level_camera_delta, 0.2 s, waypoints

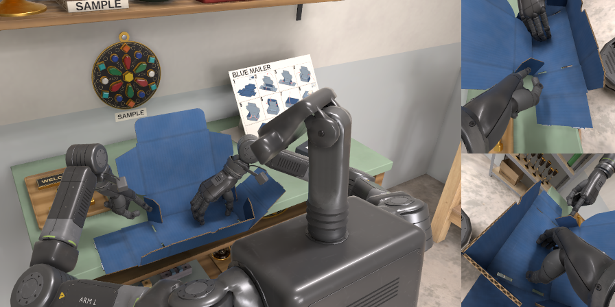R -19 753 930, -3 100 5, -89 0 -46, 67, tips 15 6 124, 21 88 125, 4 88 125, -13 89 121, -27 90 109. L -264 709 833, -16 97 -20, -58 -26 -77, 0, tips 39 -83 86, 27 -142 99, 5 -40 64, -10 -38 58, -18 -28 69. Base. Camera 1569, 2 51 86, 100 -4 0

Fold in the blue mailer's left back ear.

R503516501500500498501t500501500i500501500m500500500r500500500l500502500 L527512527500499500500t500501499i500494492m500500500r500500500l500497493 B500501500
